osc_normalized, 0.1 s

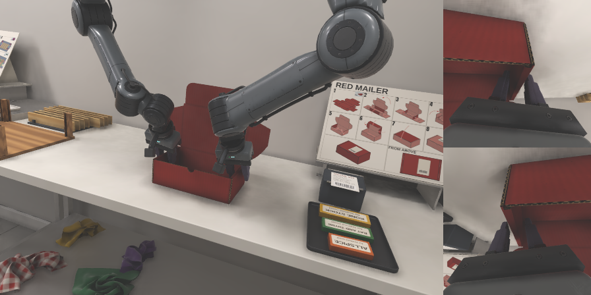R 216 -132 61, 52 -11 -84, -1 99 -14, 34. L 218 112 59, 52 12 -84, 2 99 15, 34. Base. Camera -573 -298 398, 91 27 -31, 31 -94 11

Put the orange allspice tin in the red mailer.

[-0.035, -0.034, 0.096, 0.053, 0.082, -0.039, -0.45, -0.028, 0.024, 0.109, -0.044, 0.100, 0.002, 0.09, 0.000, 0.000, 0.000]
